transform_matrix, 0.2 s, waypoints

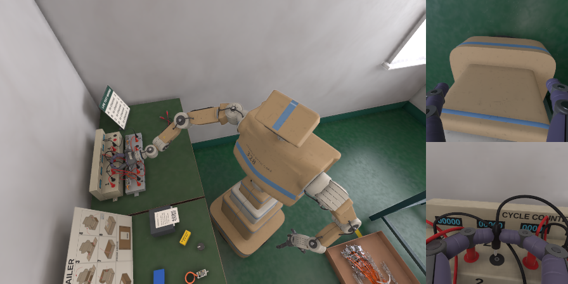R 678 -569 923, 95 -31 -6, -31 -95 0, 4, tips 0 -11 129, 0 10 129. L 26 314 502, -13 -23 -96, 99 7 -15, 126, tips 0 75 146, 0 -74 147. Base. Camera 592 222 1890, -39 -47 -80, -79 62 2
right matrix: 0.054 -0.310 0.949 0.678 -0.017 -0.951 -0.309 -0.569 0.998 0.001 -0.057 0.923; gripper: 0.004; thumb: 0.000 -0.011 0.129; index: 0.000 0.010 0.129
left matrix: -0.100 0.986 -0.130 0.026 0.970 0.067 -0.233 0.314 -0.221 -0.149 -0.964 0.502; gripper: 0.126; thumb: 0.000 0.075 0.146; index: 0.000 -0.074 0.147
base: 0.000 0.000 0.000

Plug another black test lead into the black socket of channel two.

right matrix: 0.047 -0.304 0.951 0.678 -0.017 -0.953 -0.304 -0.569 0.999 -0.002 -0.050 0.922; gripper: 0.000; thumb: 0.000 0.001 0.120; index: 0.000 -0.013 0.114
left matrix: -0.099 0.987 -0.127 0.026 0.970 0.067 -0.234 0.314 -0.222 -0.146 -0.964 0.502
base: 0.000 0.001 -0.001
